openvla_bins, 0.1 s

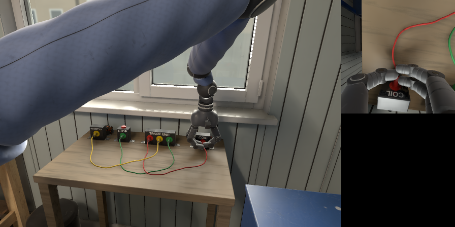R 136 145 904, -1 92 39, -100 -3 4, 0, tips 0 -11 158, 15 4 159, -15 10 160. Base. Camera 467, 2 -94 -34

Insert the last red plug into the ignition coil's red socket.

128 129 126 128 128 128 0 128 126 129 128 130 129 128 130 128 128 128 128
